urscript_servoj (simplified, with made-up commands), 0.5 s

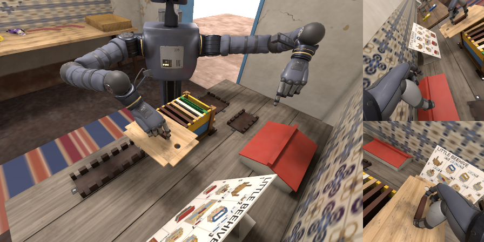R joints 83 37 -72 90 92 -65 12, 576 -65 193, -18 18 -97, 72 70 0, 44, tips 15 6 125, 15 86 125, 6 45 63, -10 43 56, -22 42 51. L joints 115 75 -93 95 107 -75 -13, 519 380 298, 0 0 -100, -82 57 0, 54, tips 15 0 124, 15 -94 126, 6 -43 74, -10 -40 66, -21 -39 60. Torso joints 632. Base. Camera 1006 -42 635, -73 9 -67, 9 100 4
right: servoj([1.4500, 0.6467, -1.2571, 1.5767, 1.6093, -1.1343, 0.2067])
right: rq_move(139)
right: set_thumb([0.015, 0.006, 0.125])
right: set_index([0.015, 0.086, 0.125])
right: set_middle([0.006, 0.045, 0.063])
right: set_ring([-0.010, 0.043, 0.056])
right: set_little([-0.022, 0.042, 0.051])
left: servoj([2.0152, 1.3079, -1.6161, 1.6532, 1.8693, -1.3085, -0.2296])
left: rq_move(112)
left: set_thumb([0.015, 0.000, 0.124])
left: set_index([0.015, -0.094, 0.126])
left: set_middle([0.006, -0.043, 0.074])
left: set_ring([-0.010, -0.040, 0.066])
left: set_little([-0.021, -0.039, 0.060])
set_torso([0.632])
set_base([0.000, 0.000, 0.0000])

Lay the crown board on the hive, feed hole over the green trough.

right: servoj([1.4163, 0.5806, -1.2037, 1.5491, 1.7852, -1.2534, -0.1306])
right: rq_move(178)
right: set_thumb([0.016, 0.026, 0.124])
right: set_index([0.016, 0.067, 0.125])
right: set_little([-0.021, 0.041, 0.051])
left: rq_move(111)
left: set_thumb([0.014, 0.001, 0.124])
left: set_little([-0.021, -0.039, 0.059])
set_base([0.000, 0.000, -0.0003])
